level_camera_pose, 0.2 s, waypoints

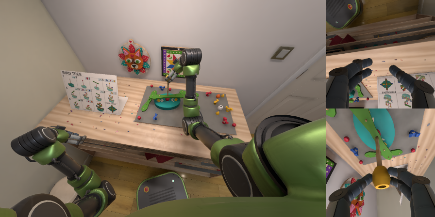R 40 451 593, -51 85 15, -34 -4 -94, 28, tips 0 -23 145, 12 22 146, -12 22 147. L -456 564 231, 15 94 31, -91 0 42, 34, tips 0 26 146, 12 -25 146, -12 -25 146. Base. Camera 718, 0 80 60, 100 0 0
R510613398449585515466496406028t500500500i500500500m500500500 L386641308515594531409500542034t500500500i500500500m500500500 B500500500

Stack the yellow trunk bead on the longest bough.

R510619398449584515467497406014t500507498i500494498m500493498 L386641308515594531409500542035
